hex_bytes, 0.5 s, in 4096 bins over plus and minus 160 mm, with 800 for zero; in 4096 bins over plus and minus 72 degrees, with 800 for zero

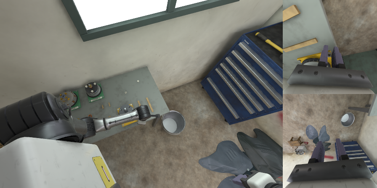R 328 470 -109, 0 100 1, -44 0 90, 35. L 2 859 197, -6 100 1, -15 0 -99, 14. Base. Head 54 65. Camera 899, 0 91 42, 100 0 0

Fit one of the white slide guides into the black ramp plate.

800800800800800800A0552962643582680B9D6DD8800800800800800
